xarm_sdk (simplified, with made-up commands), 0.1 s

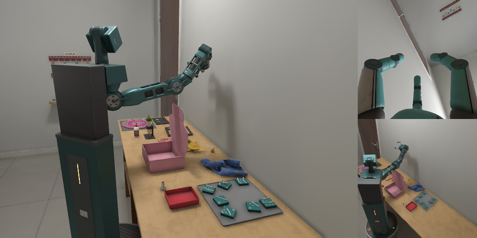R 653 -239 1340, 74 67 -8, -32 45 83, 66, tips 0 -42 153, 36 21 152, -36 21 153. Base. Camera -824 -759 1420, 88 38 -29, 40 -92 2
arm.set_servo_cartesian([653.5, -239.2, 1340.4, 95.1, 33.2, 134.9])
arm.set_gripper_position(381)
arm.move_thumb(0.0, -41.6, 152.6)
arm.move_index(35.6, 20.6, 152.2)
arm.move_middle(-36.0, 20.8, 152.8)
base.move(0.0, 0.0, 0.0)

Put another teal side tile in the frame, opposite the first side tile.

arm.set_servo_cartesian([601.7, -278.7, 1346.7, 95.5, 41.1, 138.9])
arm.move_thumb(0.0, -41.8, 152.6)
arm.move_index(35.9, 20.5, 152.2)
arm.move_middle(-36.3, 20.8, 152.8)
base.move(0.3, 0.0, 0.0)
